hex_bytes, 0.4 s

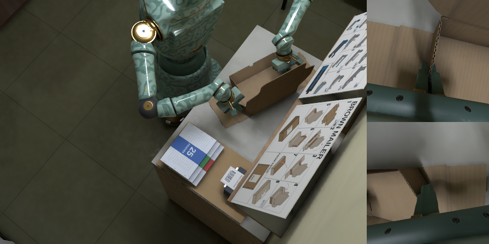R 164 1680 701, 46 89 -3, -74 36 -56, 0. L 394 1707 861, 22 89 -39, -88 1 -48, 3. Base. Camera 1725, -5 93 36, 100 5 0

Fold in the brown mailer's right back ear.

84D49195C5BD7F47FDFF4800800800800800800F7E800800800
